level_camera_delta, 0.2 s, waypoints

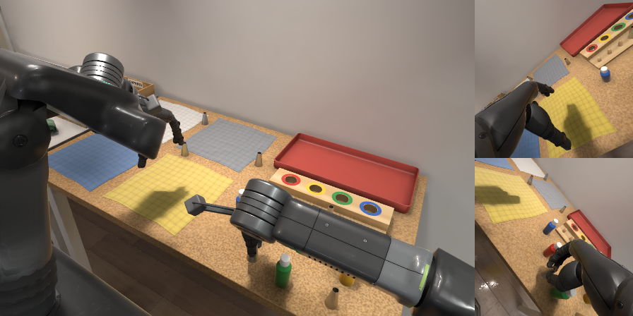R 46 508 440, 0 100 0, 18 0 98, 8, tips 15 34 124, 24 56 125, 6 58 125, -10 41 57, -22 41 51. L -161 411 628, 0 100 0, -54 0 -84, 96, tips 15 12 123, 23 -106 124, 6 -106 125, -10 -40 66, -21 -39 59. Base. Camera 1380, 2 56 83, 100 -3 0

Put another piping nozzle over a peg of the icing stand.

R506466502500501500492t502510497i499496499m500496498r499501499l500500500 L500500500500500500500t500500500i500500500m500500500r500500500l500500500
